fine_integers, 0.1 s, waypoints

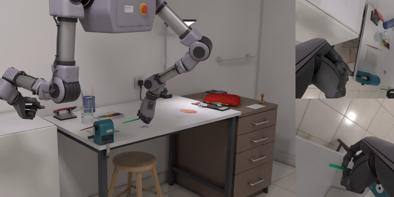R 179 -405 102, 79 -20 -58, -46 44 -77, 0, tips 14 44 108, 22 58 110, 5 45 63, -12 43 56, -28 41 51. L 360 93 225, -42 -87 -26, -71 14 69, 0, tips 21 -44 80, 20 -47 125, 5 -44 74, -11 -40 67, -27 -38 59. Base. Camera -1008 1194 660, 57 -79 -22, -81 -59 1
17928,-40524,10162,-11118,20413,-8135,0,1434,4411,10786,2181,5751,10992,500,4550,6276,-1179,4306,5574,-2785,4065,5062,35957,9350,22465,15083,-10594,2248,0,2103,-4442,8006,2042,-4743,12467,500,-4355,7417,-1125,-3964,6652,-2709,-3783,5928,0,0,0

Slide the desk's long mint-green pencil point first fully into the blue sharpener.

20427,-40569,9162,-11434,20435,-8307,0,1912,5863,9934,2079,4221,9954,500,4453,6358,-1178,4310,5567,-2764,4024,5102,35964,9323,22465,15104,-10624,2232,0,2096,-4449,8000,2050,-4729,12470,500,-4346,7477,-1115,-3965,6642,-2677,-3790,5919,-8,-38,0
